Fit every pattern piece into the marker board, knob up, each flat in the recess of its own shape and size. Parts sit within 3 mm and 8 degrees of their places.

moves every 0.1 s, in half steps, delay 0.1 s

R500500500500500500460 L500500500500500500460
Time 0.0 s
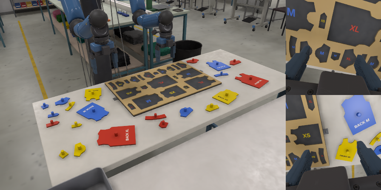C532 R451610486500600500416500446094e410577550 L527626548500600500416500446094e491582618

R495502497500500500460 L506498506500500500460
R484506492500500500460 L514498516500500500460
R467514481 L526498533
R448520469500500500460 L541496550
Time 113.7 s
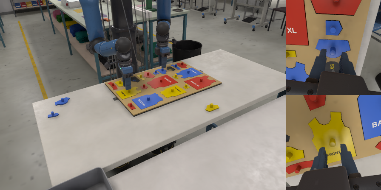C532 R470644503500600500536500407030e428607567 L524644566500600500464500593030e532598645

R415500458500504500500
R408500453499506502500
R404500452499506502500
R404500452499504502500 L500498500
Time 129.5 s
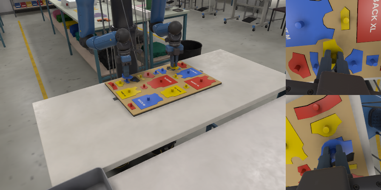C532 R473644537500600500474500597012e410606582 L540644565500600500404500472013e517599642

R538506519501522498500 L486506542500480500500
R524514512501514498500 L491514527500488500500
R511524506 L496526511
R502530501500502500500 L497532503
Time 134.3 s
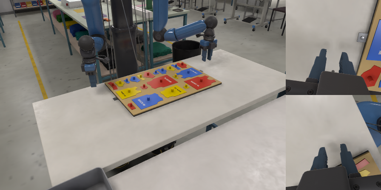C532 R427644512500600500489500599029e425606589 L595644580500600500408500460030e523607607

hold
hold
hold
hold
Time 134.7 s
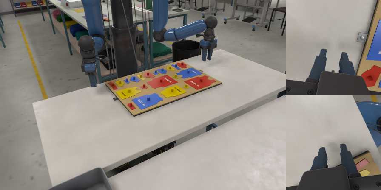C532 R427644512500600500489500599029e425606589 L595644580500600500408500460030e523607607

done
